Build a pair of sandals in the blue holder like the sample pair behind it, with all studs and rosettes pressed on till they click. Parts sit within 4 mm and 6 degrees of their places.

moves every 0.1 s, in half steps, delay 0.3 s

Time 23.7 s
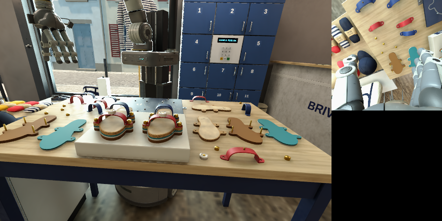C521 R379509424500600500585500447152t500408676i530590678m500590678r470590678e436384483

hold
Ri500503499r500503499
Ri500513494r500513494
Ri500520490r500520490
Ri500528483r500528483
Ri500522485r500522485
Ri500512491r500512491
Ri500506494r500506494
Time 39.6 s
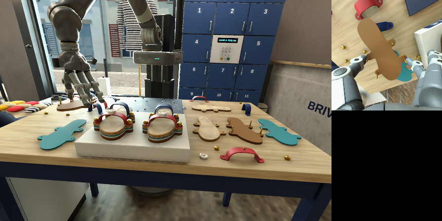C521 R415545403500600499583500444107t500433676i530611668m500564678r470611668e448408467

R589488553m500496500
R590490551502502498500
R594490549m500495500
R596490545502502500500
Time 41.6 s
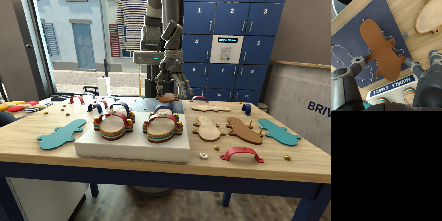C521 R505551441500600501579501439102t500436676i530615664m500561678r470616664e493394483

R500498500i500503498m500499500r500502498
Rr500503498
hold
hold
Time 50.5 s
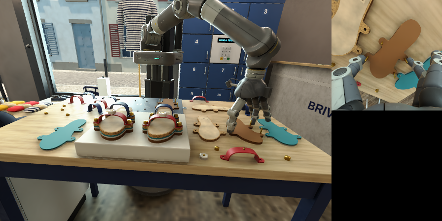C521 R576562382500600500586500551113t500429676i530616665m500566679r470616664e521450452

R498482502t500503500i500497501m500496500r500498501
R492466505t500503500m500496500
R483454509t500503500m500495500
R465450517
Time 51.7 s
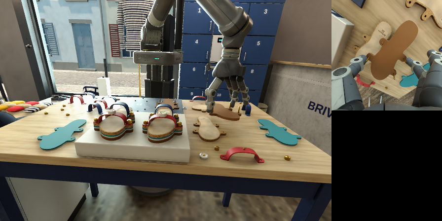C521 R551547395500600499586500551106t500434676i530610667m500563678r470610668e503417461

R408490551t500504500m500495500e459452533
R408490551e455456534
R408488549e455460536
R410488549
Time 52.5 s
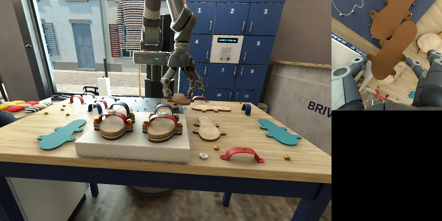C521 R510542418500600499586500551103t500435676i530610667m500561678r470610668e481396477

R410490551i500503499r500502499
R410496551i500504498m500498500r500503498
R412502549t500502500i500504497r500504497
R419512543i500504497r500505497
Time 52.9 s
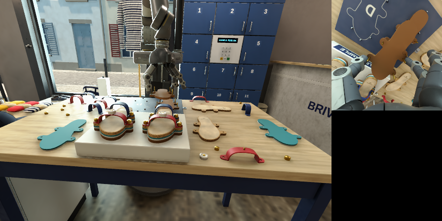C521 R490540429500600499586500551102t500435676i530611667m500561678r470611667e472389486

R431520538i500504497m500499500r500505497
R448532530t500501500i500504497r500503497
R462540521r500504497
R477544512i500503498r500504497
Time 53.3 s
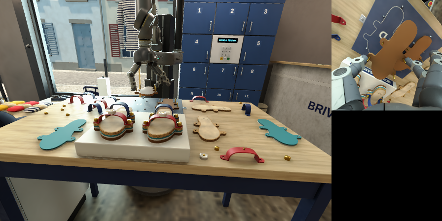C521 R471541439500600500586500551102t500436676i530616664m500561678r470617664e464387490

R490540505
R498522502
Ri500500499r500502498
Ri500501499
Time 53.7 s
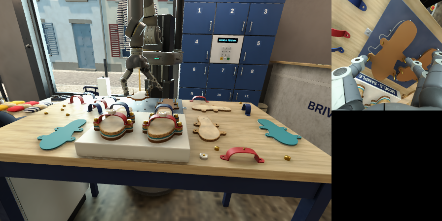C521 R464550444500600500586500551102t500436676i530620661m500561678r470620661e461392483

Ri500501499r500499500
hold
hold
hold
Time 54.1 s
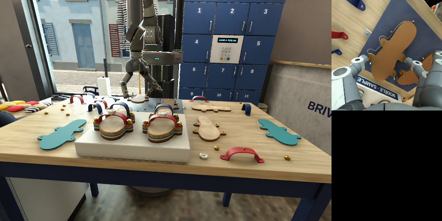C521 R464552444500600500586500551103t500436676i530621660m500562678r470622659e461392483

R500500500
hold
hold
hold
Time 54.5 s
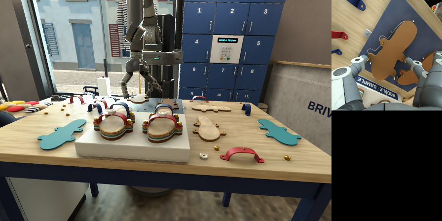C521 R464552444500600500586500551103t500436676i530621660m500562678r470621660e461392483

R498518498508500503500
R496534494515500509500r500501500e528530450
R498532494511500507500e527526458
R500520500
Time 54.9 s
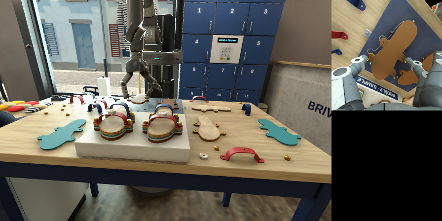C521 R463552444499600501586500551103t500436676i530621660m500562678r470621660e462394480

R498512504
R498510500500500500500
R500506498
hold
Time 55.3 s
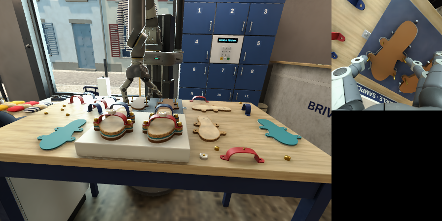C521 R463559443496600507586500551103t500436676i530621660m500562678r470622659e465398474

Rm500496500
Rt500503501i500497502m500493501r500498502
R502502500m500494501
Rt500502500i500499500m500498500r500499501
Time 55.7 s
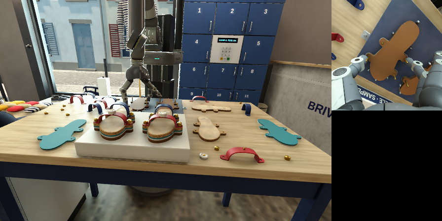C521 R463560443496600507586500551105t500435676i530621660m500563678r470623659e465398473

Rt500501500i500502498m500501500r500501500
Rt500499500i500503498m500502500r500501499
Rt500497500m500502500r500502498
Rt500496500m500503500r500502498
Rt500490500i500501499m500508500
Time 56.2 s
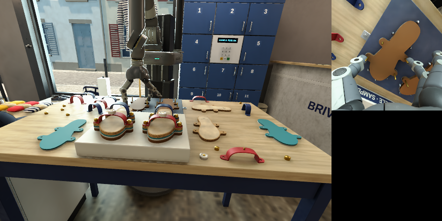C521 R463560443496600507586500551111t500432676i530621660m500567678r470622659e465398473

Ri500502498m500508500
Rt500495500m500504500r500503498
Rt500499500i500502498
Rr500503497
Ri500501499r500502498
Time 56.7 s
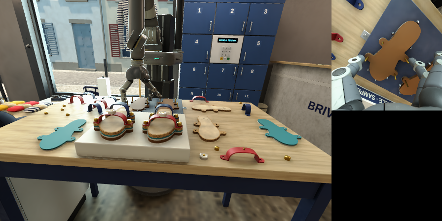C521 R463560443496600507586500551127t500424676i530623658m500574678r470622659e464398473

Rr500501500
hold
Rr500499501
hold
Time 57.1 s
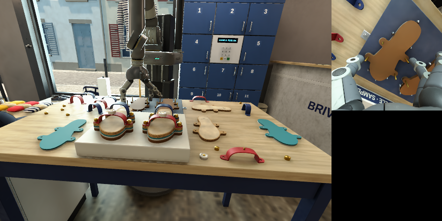C521 R463560443496600507586500551127t500424676i530624657m500574678r470625656e465399473

hold
R500488500r500501499
R498472500t500504500m500495500r500501499
R498460500500504500500t500512500m500487500
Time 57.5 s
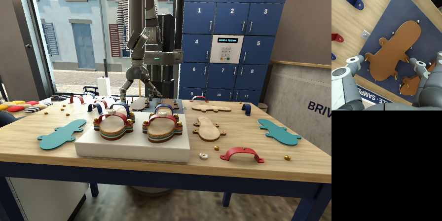C521 R463560443496600507586500551127t500424676i530624657m500574678r470624658e465399473

R496454496500510500500m500487500
R485454487500516500500t500509500m500487500
R470460478500524500500t500505500m500487500
R455472467500530498500t500505500m500487500
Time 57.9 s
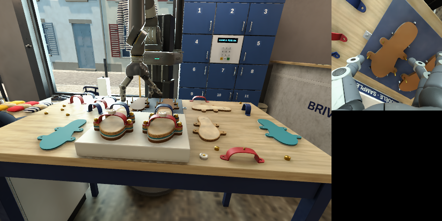C521 R463553443496600507587500549113t500430676i530624657m500566678r470623659e464393480

R447484460500534498500t500506500m500487497
R442494456500536498500t500509500m500488491
R440500457500538498500t500510500m500487485
R440504457498540500500t500510500m500488486
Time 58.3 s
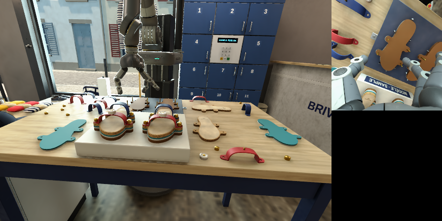C521 R455545437498600507595500531091t500437676i530624657m500551678r470623659e460392483

R442506456498540500500t500509499m500489491
R444508454498540500500t500512491m500490496
R444508452498540500500t500512487
R448508450496542500500t500513484m500495500e488526471
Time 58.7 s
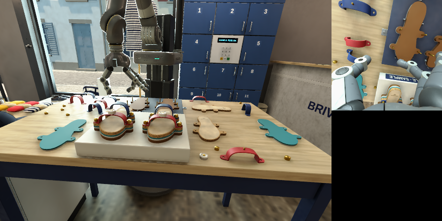C521 R442546427501600507600499501064t500447676i530624657m500534662r470623659e454397478

R450508450496542500500t500511489
R454506450498542500500t500508494
R454506448498542500500t500506498m500499500
R456508445496542500500t500505500
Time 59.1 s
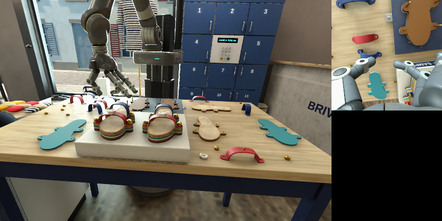C521 R430547416504600505595498469039t500463662i530624657m500526660r470623659e450403471

R458508445496542500500t500498502
R459508443496542502500t500504501
R461508441498542502500t500503500
R463506439498542502500
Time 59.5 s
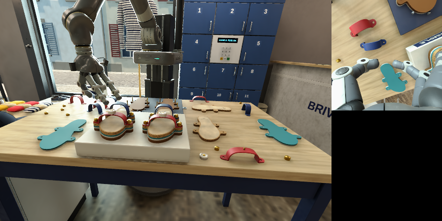C521 R420549404505600502579497439031t500470658i530624657m500525660r470623659e447411464

R467506436496540502500
R469508436496540500500
R469508436496540500500
R471508434498540502500
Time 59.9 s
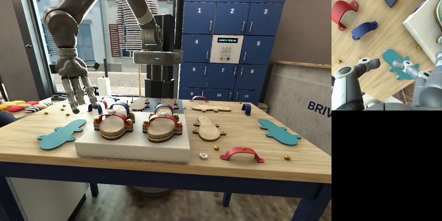C521 R412551391504600499555497417029t500472658i530624657m500525660r470623659e447420457

R475508434498538502500
R474510432496536502500
R471512434496534502500
R473516438498532502500
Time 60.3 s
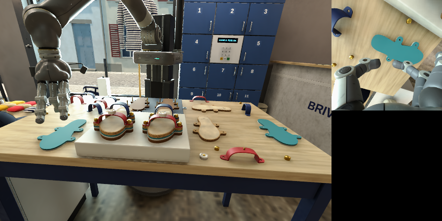C521 R405552376503600497527497404029t500473658i530624657m500525660r470623659e446433450

R477520444498528502500
R485524463498518502500
R493526485498510502500
R498516496
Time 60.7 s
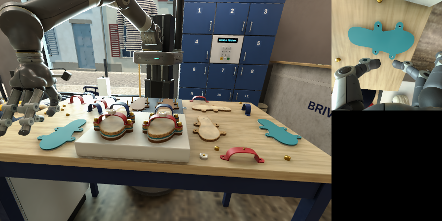C521 R399555362501600496501496400028t500473658i530624657m500525660r470623659e443452444

R500504498
hold
hold
hold
